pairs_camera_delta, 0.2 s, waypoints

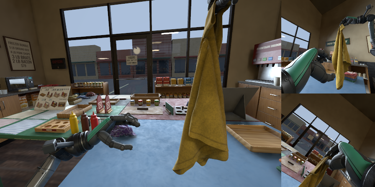R 182 -210 289, 1 40 92, -3 -92 40, 0, tips 15 43 122, 21 55 125, 4 54 124, -13 51 121, -28 52 109. L -26 128 367, 96 26 -14, -29 88 -37, 54, tips 15 -12 124, 21 -81 126, 4 -81 125, -13 -81 121, -28 -84 110. Base. Head 8 -4. Camera 431, -4 -98 -19

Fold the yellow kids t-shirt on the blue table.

R: position x=+0 y=+0 z=+0 thumb thumb_x=+3 thumb_y=+14 thumb_z=-6 index index_x=-1 index_y=-10 index_z=-4 middle middle_x=+0 middle_y=-2 middle_z=-1 ring ring_x=+0 ring_y=+0 ring_z=+0 | L: position x=+16 y=+4 z=-8 rotation rx=-8.5 ry=+1.2 rz=-4.4 grip=-1 thumb thumb_x=+0 thumb_y=-1 thumb_z=+0 index index_x=+0 index_y=+0 index_z=+0 middle middle_x=+0 middle_y=+0 middle_z=+0 ring ring_x=+0 ring_y=+0 ring_z=+0 little little_x=+0 little_y=+0 little_z=+0 | base forward=+0 left=+0 turn_left=+0.0
